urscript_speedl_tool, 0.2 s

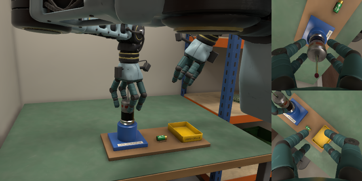R 156 143 688, -35 91 21, 52 0 86, 32, tips 19 -24 131, 19 24 131, -19 24 131, -19 -24 131. L -18 219 652, 0 100 0, 69 1 -72, 43, tips 19 29 131, 19 -30 131, -19 -30 131, -19 30 131. Base. Camera 358, 1 26 97, 100 -3 0

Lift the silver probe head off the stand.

speedl(in_tool([0.000, 0.000, 0.000, 0.00, 0.00, 0.00]), a=5) # right
rq_move(182) # right
set_thumb([0.000, 0.000, 0.000]) # right
set_index([0.000, 0.000, 0.000]) # right
set_middle([0.000, 0.000, 0.000]) # right
set_ring([0.000, 0.000, 0.000]) # right
speedl(in_tool([0.000, 0.000, -0.002, 0.00, 0.00, 0.58]), a=5) # left
rq_move(210) # left
set_thumb([0.000, -0.048, 0.000]) # left
set_index([0.000, 0.049, 0.000]) # left
set_middle([0.000, 0.047, 0.000]) # left
set_ring([0.000, -0.047, 0.000]) # left
set_base([0.000, 0.000, 0.00])
